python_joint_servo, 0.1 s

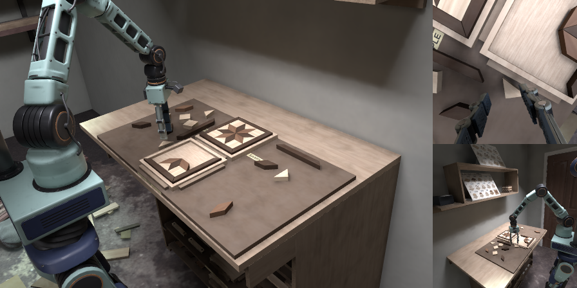R joints -42 35 -21 109 18 40 57, 449 197 81, -1 -1 -100, -72 -70 2, 54. Torso joints 439. Base. Camera -132 -950 736, 49 71 -50, 78 -61 -10
arm.servo_j([-0.732, 0.611, -0.361, 1.899, 0.308, 0.705, 0.993])
arm.gripper.move(0.054)
torso.move(0.439)
base.move(0.000, 0.000, 0.000)

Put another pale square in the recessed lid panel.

arm.servo_j([-0.770, 0.703, -0.349, 1.723, 0.312, 0.780, 1.067])
